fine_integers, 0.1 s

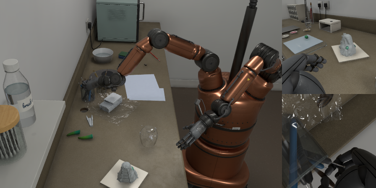R 265 -820 119, -56 -81 -18, 83 -52 -23, 1, tips 15 28 90, 16 45 92, 6 37 57, -8 35 50. L 549 -236 117, -7 -70 -71, -100 9 1, 81, tips 12 19 99, 18 -97 100, 3 -98 101, -11 -98 98. Camera 1496 -216 957, -81 -18 -56, -25 97 4
26454,-81969,11910,17463,11966,-16398,79,1472,2780,9009,1566,4531,9198,558,3707,5677,-821,3476,4994,54862,-23571,11663,16760,-18285,6793,8060,1217,1898,9862,1770,-9747,9959,313,-9789,10097,-1070,-9807,9754

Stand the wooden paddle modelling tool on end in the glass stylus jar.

26475,-81989,11453,17471,12077,-16436,0,1490,3050,8929,1612,4294,9056,557,3689,5646,-820,3474,5003,54872,-23569,11654,16758,-18287,6795,8043,1244,1977,9916,1764,-9742,9962,322,-9842,10014,-1063,-9791,9706
